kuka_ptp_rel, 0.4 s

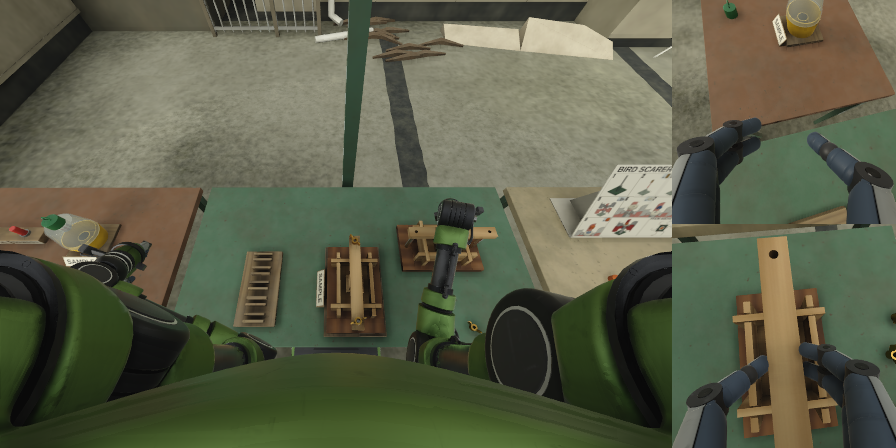R joints 14 -6 120 -11 -72 157, 454 -396 153, -6 -42 -90, -100 2 5, 30, tips 0 -23 145, 12 24 146, -12 24 146. L joints 65 -9 137 36 -90 98, 301 558 242, 16 51 -85, 95 -31 0, 50, tips 0 34 145, 12 -33 146, -12 -33 147. Torso joints 708. Base. Head 0 62. Camera 97 0 875, 47 0 -88, 0 -100 0

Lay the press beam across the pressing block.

R: PTP_REL {A1 0.00, A2 -0.36, A3 -1.28, A4 -0.11, A5 1.60, A6 0.33}
R: GRIP(15.2)
L: GRIP(50.0)
